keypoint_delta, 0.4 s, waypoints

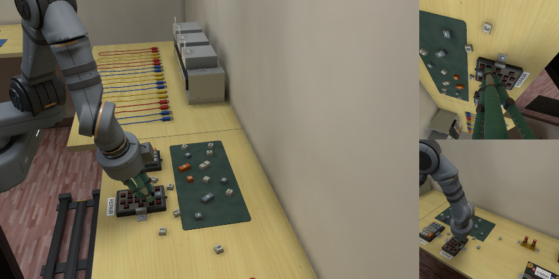R -174 636 729, 19 93 30, -41 36 -84, 21. Base. Camera 687, 0 54 84, 100 1 0

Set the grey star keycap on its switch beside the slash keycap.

R501488501497502496501499503 B500500500
